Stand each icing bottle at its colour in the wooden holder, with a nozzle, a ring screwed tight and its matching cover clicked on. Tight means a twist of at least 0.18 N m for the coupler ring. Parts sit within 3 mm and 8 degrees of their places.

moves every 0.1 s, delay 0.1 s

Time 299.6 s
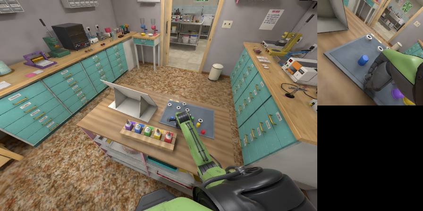C546 R535670368500600500516500599016t515525624i515569625m506543574r490540566e554631274 E483546

hold
Rt500505500i500496500
hold
Rt500505500i500495500
Rt500504500i500495500
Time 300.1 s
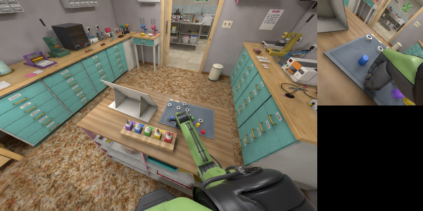C546 R535670368500600500516500599012t515528624i515567626m506543574r490540566e554631274 E483546

Rt500504500i500495500
Rt500504500i500494500
Rt500504500i501494500
Rt500500499i500497499
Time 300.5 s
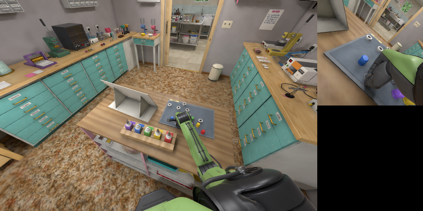C546 R535670368500600500516500599006t515532625i515563626m506543574r490540566e554631274 E483546

Rt500505499i501494498m500500499r500500499
Rt501506498i501493498m501500497r500500497
Rt501507498i501494498
Rm500500497r500500497
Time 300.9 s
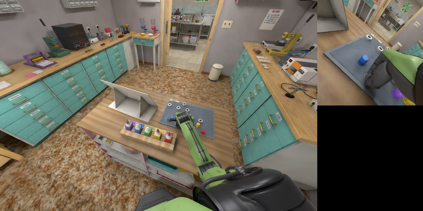C546 R535670368500600500516500599005t515533624i516561626m506544573r490540565e554631274 E483546

Rm500500497r500500497
Rm500500497
Rm500500497r500501498
R499495500
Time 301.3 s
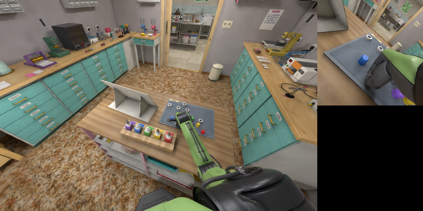C546 R535670368500600500516500599004t515533624i516561625m507544569r490540561e554631274 E483546

R499484500500502500500
R497471498
R493463493
R485461485500497500500
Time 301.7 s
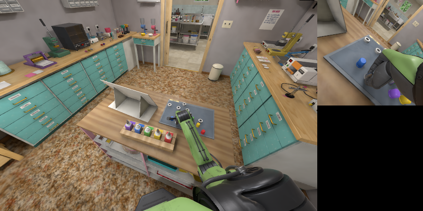C546 R535664368500600500517500598004t515533624i516561625m507544567r490541560e554631274 E483546

R477465476500492500500
R471469470499489500500
R469470469499487500500
R470471470499487500500
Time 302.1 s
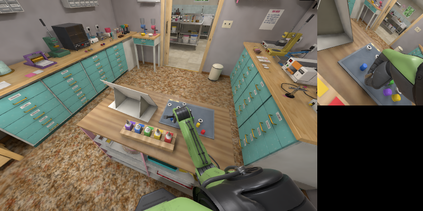C546 R526649359500600501508499600004t515533624i516561625m507544567r490541560e550632273 E483546

R472474472499487500500
R476478477499488500500
R480482482500490500500
R486488488500493500500
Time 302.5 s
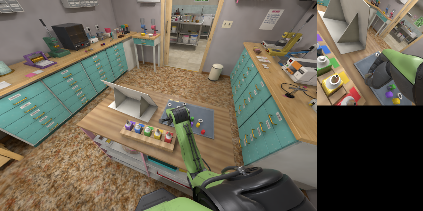C546 R515638347500600500490500599004t515533624i516561625m507544567r490541560e541634270 E483546

R493495494
hold
R500500500499500500500
hold
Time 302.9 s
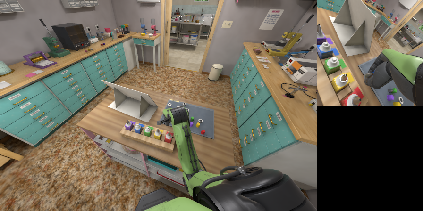C546 R511634344500600500484500599004t515533624i516561625m507544567r490541560e537634270 E483546

R499500500
hold
hold
hold
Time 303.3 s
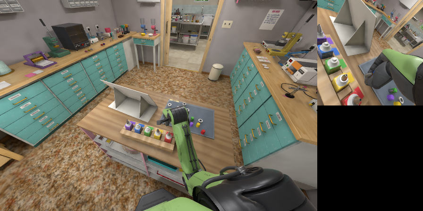C546 R511634344500600500484500599004t515533624i516561625m507544567r490541560e537634270 E483546

hold
B500500505
B500500519
R499500500 B500500537
B500500552
B500500560
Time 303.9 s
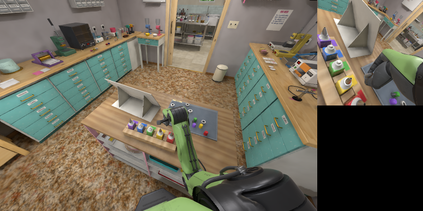C546 R511634344500600500484500599004t515533624i516561625m507544567r490541560e536634270 E483546

R499500500 B500500559
B500500549
B500500532
B500500513
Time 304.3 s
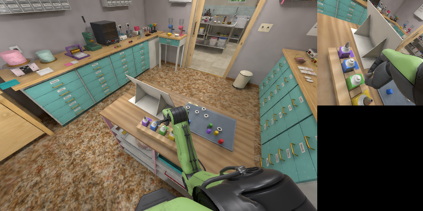C546 R511635344500600499483501599004t515533624i516561625m507544567r490541560e537634270 E483546

R501500500
hold
hold
hold
